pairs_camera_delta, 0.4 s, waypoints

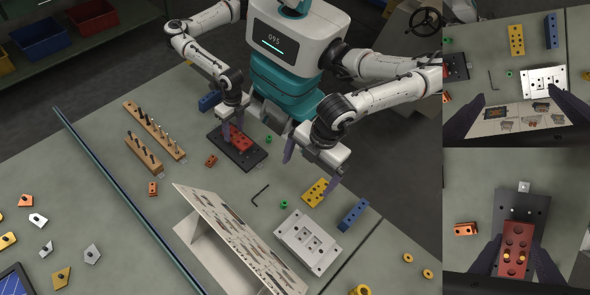R 47 -53 1163, 6 64 76, 74 -54 40, 56. L 234 75 833, -1 58 82, 67 61 -42, 128. Base. Camera 983, 1 -58 -82

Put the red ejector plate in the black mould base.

R: position x=+0 y=+4 z=+7 rotation rx=-0.2 ry=+0.1 rz=-0.1 grip=-10 | L: position x=+0 y=+0 z=+0 | base forward=+0 left=+0 turn_left=+0.0
